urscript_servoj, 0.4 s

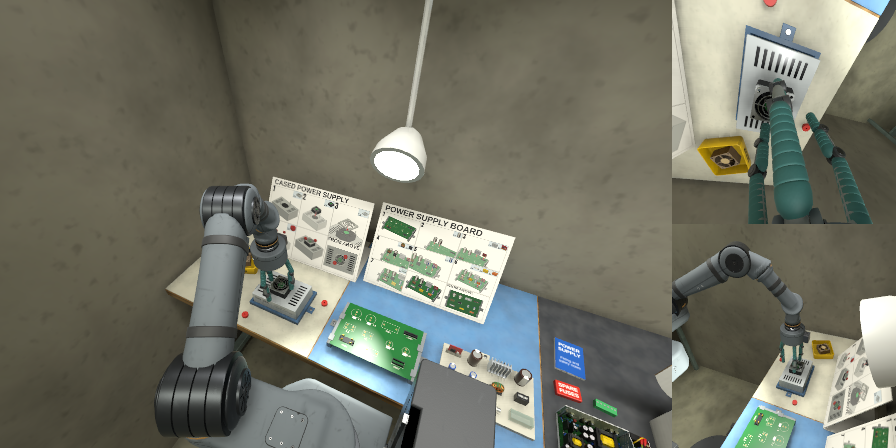R joints -6 71 57 84 -12 45 45, 402 -379 93, 0 -1 -100, -86 52 -1, 76. Torso joints 863. Base. Camera -25 92 886, 32 -69 -65, -91 -42 0
servoj([-0.1028, 1.2321, 0.9919, 1.4707, -0.2069, 0.7773, 0.7865])
rq_move(103)
set_torso([0.863])
set_base([0.000, 0.000, 0.0000])

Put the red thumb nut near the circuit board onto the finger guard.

servoj([-0.0619, 1.2043, 0.9072, 1.5117, -0.2205, 0.8369, 0.5160])
rq_move(167)
